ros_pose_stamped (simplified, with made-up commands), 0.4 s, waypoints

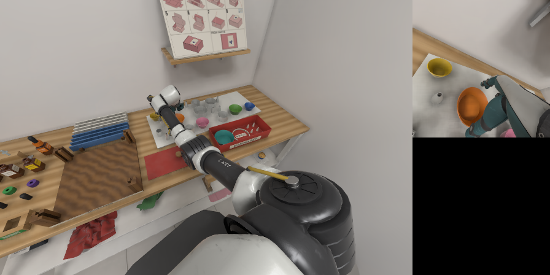R 690 -328 73, 0 0 -100, 82 -57 -1, 96, tips 15 -12 123, 24 104 125, 6 107 125, -9 40 66, -21 39 60. Base. Camera 69 -53 608, 51 -43 -75, -63 -78 2
pose: {position: {x: 0.6898, y: -0.3279, z: 0.0728}, orientation: {x: -0.885, y: -0.466, z: 0.002, w: 0.002}}
gripper: {position: 0.0960}
thumb: {thumb_x: 0.0149, thumb_y: -0.0121, thumb_z: 0.1229}
index: {index_x: 0.0236, index_y: 0.1044, index_z: 0.1248}
middle: {middle_x: 0.0059, middle_y: 0.1065, middle_z: 0.1253}
ring: {ring_x: -0.0095, ring_y: 0.0401, ring_z: 0.0661}
little: {little_x: -0.0211, little_y: 0.0390, little_z: 0.0599}
base: {forward: 0.0000, left: 0.0000, turn_left: 0.000}

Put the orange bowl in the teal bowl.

pose: {position: {x: 0.6887, y: -0.3287, z: 0.0471}, orientation: {x: -0.883, y: -0.469, z: 0.000, w: -0.001}}
thumb: {thumb_x: 0.0150, thumb_y: -0.0129, thumb_z: 0.1229}
index: {index_x: 0.0237, index_y: 0.1060, index_z: 0.1249}
middle: {middle_x: 0.0061, middle_y: 0.1068, middle_z: 0.1246}
little: {little_x: -0.0209, little_y: 0.0390, little_z: 0.0599}
base: {forward: 0.0000, left: 0.0001, turn_left: 0.000}
